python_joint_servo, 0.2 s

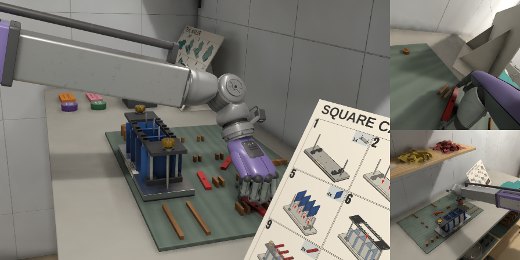R joints 6 77 274 -36 -73 88, 810 -171 821, 0 4 -100, 11 -99 -4, 49, tips 15 0 122, 15 96 121, 6 33 77, -8 29 71, -16 30 62. Torso joints 690. Base. Camera 343 -800 1229, 43 84 -32, 90 -44 4
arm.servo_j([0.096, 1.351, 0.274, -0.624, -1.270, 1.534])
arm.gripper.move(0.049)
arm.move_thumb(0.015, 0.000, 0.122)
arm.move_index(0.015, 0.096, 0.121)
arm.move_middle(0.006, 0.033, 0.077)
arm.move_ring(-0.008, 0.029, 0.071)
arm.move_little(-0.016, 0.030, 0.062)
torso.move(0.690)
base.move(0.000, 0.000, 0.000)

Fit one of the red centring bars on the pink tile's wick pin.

arm.servo_j([0.094, 1.359, 0.272, -0.632, -1.277, 1.529])
arm.gripper.move(0.033)
arm.move_thumb(0.015, 0.010, 0.122)
arm.move_index(0.015, 0.091, 0.122)
arm.move_middle(0.007, 0.032, 0.074)
arm.move_ring(-0.008, 0.029, 0.067)
arm.move_little(-0.016, 0.031, 0.060)
